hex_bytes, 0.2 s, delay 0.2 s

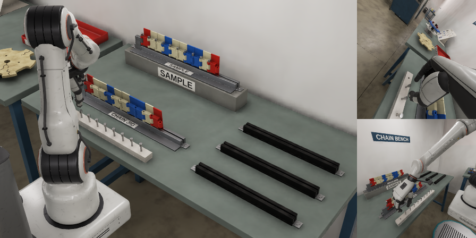R -405 1013 1495, 8 99 7, -68 1 73, 20, tips 21 37 176, 22 96 178, 9 62 105, -14 57 94, -30 56 84. Base. Camera 1097, -1 60 80, 100 2 0

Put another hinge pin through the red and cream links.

84680686F800800800EAE8018227FA8017D8801800800800800800800800800800800800800
